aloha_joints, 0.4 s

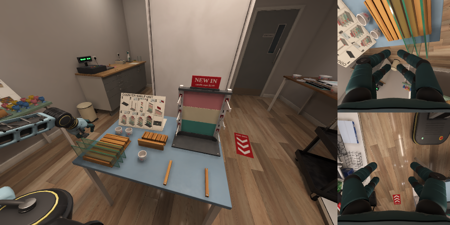R joints 97 133 -85 130 93 -101 -93, 200 -500 985, 0 0 -100, 0 100 0, 68, tips 19 -42 131, 19 42 131, -19 42 131, -19 -42 131. L joints 63 118 -80 99 82 -42 -19, 348 697 963, 45 38 -81, -89 25 -38, 12, tips 19 15 131, 19 -14 131, -19 -14 131, -19 14 131. Torso joints 677. Base. Head 28 32. Camera 129 43 1400, 75 40 -53, 47 -88 0
[1.107, 2.058, -1.392, 1.730, 1.433, -0.740, -0.328, 0.11, 0.019, 0.015, 0.131, 0.019, -0.014, 0.131, -0.019, -0.014, 0.131, -0.019, 0.014, 0.131, 1.694, 2.326, -1.488, 2.266, 1.619, -1.758, -1.627, 0.61, 0.019, -0.042, 0.131, 0.019, 0.042, 0.131, -0.019, 0.042, 0.131, -0.019, -0.042, 0.131, 0.677, 0.000, 0.000, 0.000, 0.489, 0.558]

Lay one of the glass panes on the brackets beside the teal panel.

[0.974, 1.857, -1.207, 1.454, 1.688, -1.261, -0.190, 0.11, 0.019, 0.015, 0.131, 0.019, -0.014, 0.131, -0.019, -0.014, 0.131, -0.019, 0.015, 0.131, 1.693, 2.327, -1.490, 2.267, 1.617, -1.756, -1.627, 0.61, 0.019, -0.042, 0.131, 0.019, 0.043, 0.131, -0.019, 0.043, 0.131, -0.019, -0.043, 0.131, 0.678, 0.000, 0.000, 0.000, 0.489, 0.558]
